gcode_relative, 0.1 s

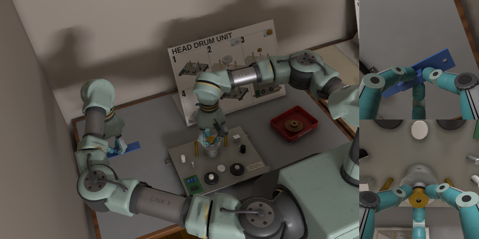R 485 128 92, 0 0 -100, 53 85 -1, 21, tips 0 -19 146, 16 9 146, -17 9 147. L 540 433 148, 0 0 -100, 5 100 0, 12, tips 0 14 146, 12 -7 145, -12 -8 146. Base. Camera -284 462 1066, 66 -20 -72, -38 -92 -9

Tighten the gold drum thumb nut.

T1 G91 G1 X0.1 Y-0.1 Z1.4 A0.0 B0.0 C12.5 S25.5
T1 M100 (thumb) 0.0 -1.7 0.2
T1 M100 (index) 1.3 1.1 0.2
T1 M100 (middle) -1.0 1.1 0.2
T2 G91 G1 X0.0 Y0.0 Z0.0 A0.0 B0.0 C0.0 S0.2
